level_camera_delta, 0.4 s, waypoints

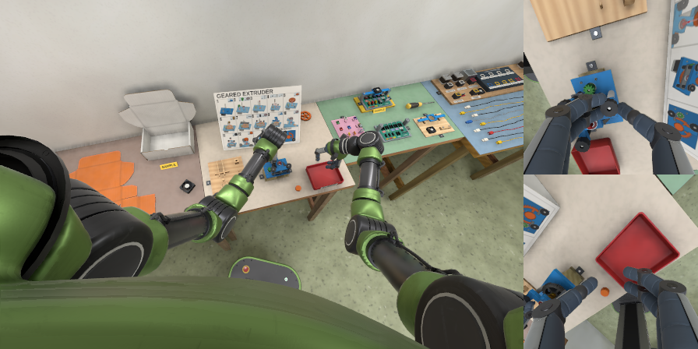R 274 832 480, -19 98 9, 88 21 -43, 36, tips 0 -27 145, 12 25 147, -12 26 147. L 47 847 518, 0 100 -3, 9 3 100, 14, tips 0 16 144, 12 -14 146, -12 -16 145. Base. Head 13 63. Camera 964, 0 89 45, 100 0 0

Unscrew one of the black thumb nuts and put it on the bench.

R500500500500500500501t500500500i500500500m500500500 L499500500501385500486t500485494i500513495m500512495 B500500500
